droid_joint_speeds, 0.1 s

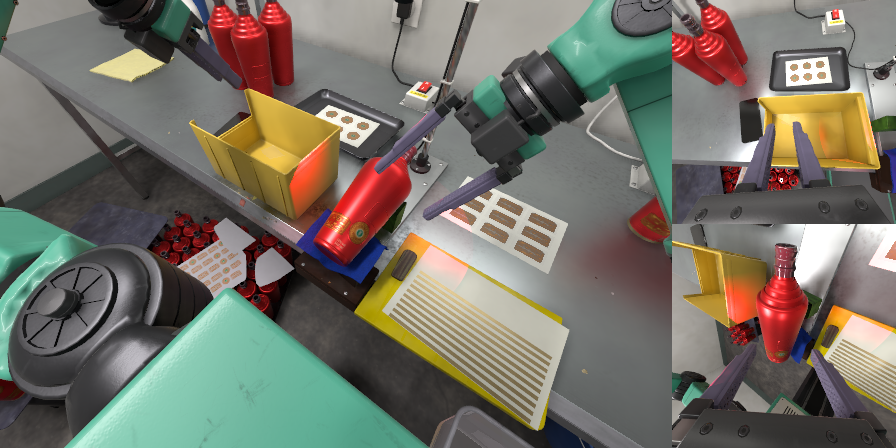R joints 79 8 -52 75 -81 102 58, 364 108 157, -29 49 -82, 9 -84 -53, 80. L joints 98 110 -58 107 -87 92 1, 365 440 206, 58 12 -81, 9 -99 -8, 25. Torso joints 691. Camera 112 44 413, 48 34 -81, 58 -81 0

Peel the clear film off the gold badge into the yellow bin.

[0.00, 0.00, 0.01, -0.01, 0.00, 0.01, -0.01, 0.00, 0.00, 0.01, -0.01, 0.01, 0.00, -0.01, -0.01, 0.69, 0.001]
